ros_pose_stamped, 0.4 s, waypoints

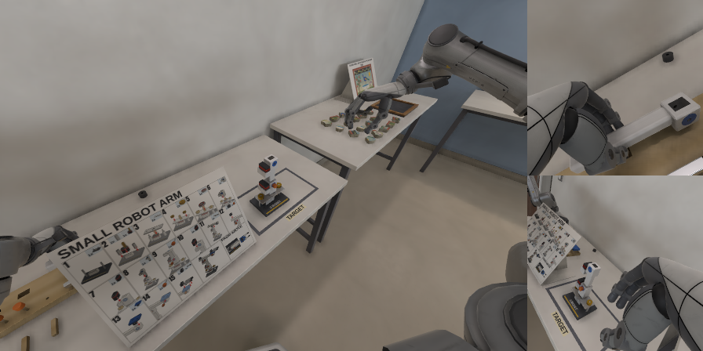R 621 -431 352, -9 25 -96, 50 85 18, 38, tips 14 23 134, 25 78 135, 7 77 136, -11 43 72. L 532 483 76, 10 -12 -99, -87 -50 -3, 20, tips 16 -32 133, 25 -69 135, 7 -68 135, -11 -43 66. Base. Camera 137 -17 633, 74 -15 -66, -20 -98 0
right_pose: {position: {x: 0.6213, y: -0.4314, z: 0.3516}, orientation: {x: -0.249, y: -0.959, z: -0.112, w: 0.079}}
right_gripper: {position: 0.0379}
right_thumb: {thumb_x: 0.0141, thumb_y: 0.0234, thumb_z: 0.1338}
right_index: {index_x: 0.0255, index_y: 0.0777, index_z: 0.1353}
right_middle: {middle_x: 0.0070, middle_y: 0.0774, middle_z: 0.1355}
right_ring: {ring_x: -0.0106, ring_y: 0.0430, ring_z: 0.0716}
left_pose: {position: {x: 0.5322, y: 0.4831, z: 0.0765}, orientation: {x: 0.862, y: -0.500, z: 0.073, w: 0.026}}
left_gripper: {position: 0.0202}
left_thumb: {thumb_x: 0.0156, thumb_y: -0.0321, thumb_z: 0.1334}
left_index: {index_x: 0.0250, index_y: -0.0686, index_z: 0.1351}
left_middle: {middle_x: 0.0068, middle_y: -0.0683, middle_z: 0.1346}
left_ring: {ring_x: -0.0105, ring_y: -0.0435, ring_z: 0.0663}
base: {forward: 0.0000, left: 0.0000, turn_left: 0.000}

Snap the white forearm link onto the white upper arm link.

right_pose: {position: {x: 0.6214, y: -0.4314, z: 0.3515}, orientation: {x: -0.249, y: -0.959, z: -0.113, w: 0.079}}
right_gripper: {position: 0.0378}
right_thumb: {thumb_x: 0.0142, thumb_y: 0.0232, thumb_z: 0.1338}
right_middle: {middle_x: 0.0070, middle_y: 0.0782, middle_z: 0.1355}
right_ring: {ring_x: -0.0106, ring_y: 0.0430, ring_z: 0.0708}
left_pose: {position: {x: 0.5330, y: 0.4833, z: 0.0961}, orientation: {x: 0.862, y: -0.500, z: 0.073, w: 0.026}}
left_gripper: {position: 0.0052}
left_thumb: {thumb_x: 0.0176, thumb_y: -0.0601, thumb_z: 0.1234}
left_index: {index_x: 0.0232, index_y: -0.0537, index_z: 0.1299}
left_middle: {middle_x: 0.0061, middle_y: -0.0545, middle_z: 0.1287}
left_ring: {ring_x: -0.0106, ring_y: -0.0447, ring_z: 0.0615}
